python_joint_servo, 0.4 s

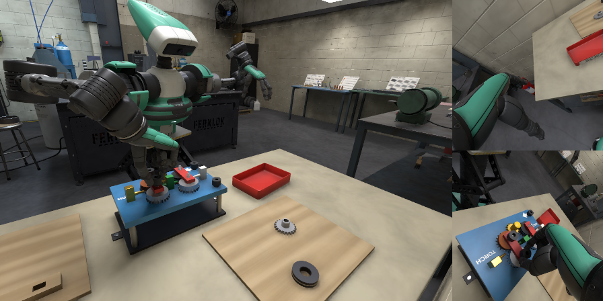R joints 130 73 -122 77 136 -92 -93, 458 -411 140, 1 0 -100, -9 100 0, 8, tips 16 31 124, 15 64 125, 7 45 63, -10 43 56, -22 42 51. L joints 89 78 -44 139 84 -97 57, 379 228 252, 1 0 -100, -100 0 -1, 96, tips 15 12 123, 21 -106 124, 4 -106 125, -13 -107 122, -28 -104 102. Torso joints 230. Base. Camera 828 -694 383, -51 78 -36, 83 55 3
right.servo_j([2.264, 1.277, -2.137, 1.350, 2.369, -1.600, -1.626])
right.gripper.move(0.008)
right.move_thumb(0.016, 0.031, 0.124)
right.move_index(0.015, 0.064, 0.125)
right.move_middle(0.007, 0.045, 0.063)
right.move_ring(-0.010, 0.043, 0.056)
right.move_little(-0.022, 0.042, 0.051)
left.servo_j([1.557, 1.353, -0.770, 2.427, 1.471, -1.693, 1.001])
left.gripper.move(0.096)
left.move_thumb(0.015, 0.012, 0.123)
left.move_index(0.021, -0.106, 0.124)
left.move_middle(0.004, -0.106, 0.125)
left.move_ring(-0.013, -0.107, 0.122)
left.move_little(-0.028, -0.104, 0.102)
torso.move(0.230)
base.move(0.000, 0.000, 0.000)

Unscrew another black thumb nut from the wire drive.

right.servo_j([2.141, 0.980, -2.124, 1.121, 2.287, -2.004, -2.406])
right.gripper.move(0.000)
right.move_thumb(0.016, 0.048, 0.118)
right.move_index(0.018, 0.044, 0.118)
right.move_little(-0.021, 0.042, 0.051)
left.servo_j([1.556, 1.355, -0.770, 2.428, 1.472, -1.690, 1.000])
